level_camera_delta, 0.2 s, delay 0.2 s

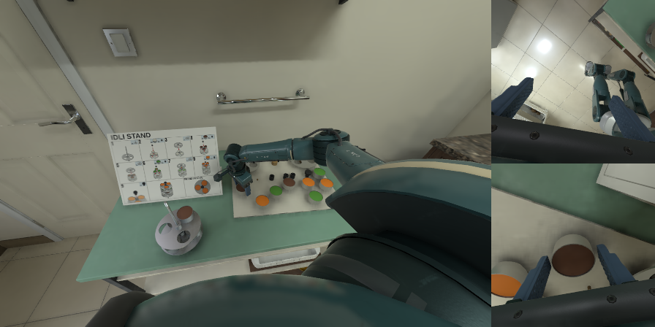R -13 561 476, 13 99 11, -63 0 78, 68. L -471 96 -106, 0 100 0, 83 0 56, 110. Base. Head -34 41. Camera 598, 0 66 75, 100 0 0

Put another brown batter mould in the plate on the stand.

R500500500500500500460 L500500500 E500500
